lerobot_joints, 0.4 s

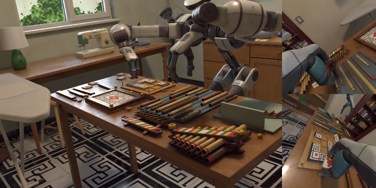R joints 133 48 -90 110 103 -57 -18, 706 -60 865, 1 -1 -100, 24 97 -1, 46, tips 21 25 153, 30 91 154, 6 91 154. L joints 149 71 -97 93 83 -67 24, 817 506 978, 0 0 -100, -100 -1 0, 58, tips 22 -19 153, 30 -97 155, 6 -97 155. Torso joints 237. Base. Camera 1542 1336 1265, -50 -81 -31, -83 56 -10
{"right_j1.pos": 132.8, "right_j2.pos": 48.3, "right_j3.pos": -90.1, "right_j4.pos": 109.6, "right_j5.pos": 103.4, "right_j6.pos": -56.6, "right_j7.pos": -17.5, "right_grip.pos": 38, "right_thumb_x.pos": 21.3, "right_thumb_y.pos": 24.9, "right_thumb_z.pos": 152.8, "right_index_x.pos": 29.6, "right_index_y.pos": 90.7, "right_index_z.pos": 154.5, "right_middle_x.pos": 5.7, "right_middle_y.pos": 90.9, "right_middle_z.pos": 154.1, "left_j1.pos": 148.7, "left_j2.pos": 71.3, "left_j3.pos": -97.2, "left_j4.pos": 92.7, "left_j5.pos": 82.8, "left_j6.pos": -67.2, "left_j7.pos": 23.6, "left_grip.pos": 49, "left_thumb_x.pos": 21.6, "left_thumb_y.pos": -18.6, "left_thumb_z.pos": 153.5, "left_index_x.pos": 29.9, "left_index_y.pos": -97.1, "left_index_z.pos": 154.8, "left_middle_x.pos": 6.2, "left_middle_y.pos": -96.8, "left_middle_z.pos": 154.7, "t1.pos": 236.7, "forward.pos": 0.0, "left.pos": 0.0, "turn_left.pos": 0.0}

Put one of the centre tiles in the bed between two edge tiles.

{"right_j1.pos": 130.2, "right_j2.pos": 37.2, "right_j3.pos": -87.3, "right_j4.pos": 103.7, "right_j5.pos": 110.6, "right_j6.pos": -61.0, "right_j7.pos": -32.1, "right_grip.pos": 26, "right_thumb_x.pos": 21.6, "right_thumb_y.pos": 34.6, "right_thumb_z.pos": 151.2, "right_index_x.pos": 29.6, "right_index_y.pos": 84.5, "right_index_z.pos": 153.6, "right_middle_x.pos": 5.8, "right_middle_y.pos": 86.7, "right_middle_z.pos": 153.2, "left_j1.pos": 148.6, "left_j2.pos": 71.3, "left_j3.pos": -97.3, "left_j4.pos": 92.8, "left_j5.pos": 82.8, "left_j6.pos": -67.1, "left_j7.pos": 23.6, "left_grip.pos": 49, "left_thumb_x.pos": 21.5, "left_thumb_y.pos": -18.9, "left_thumb_z.pos": 153.4, "left_index_x.pos": 30.0, "left_index_y.pos": -96.9, "left_index_z.pos": 154.8, "left_middle_x.pos": 6.2, "left_middle_y.pos": -96.6, "left_middle_z.pos": 154.8, "t1.pos": 237.9, "forward.pos": 0.0, "left.pos": 0.1, "turn_left.pos": 0.0}
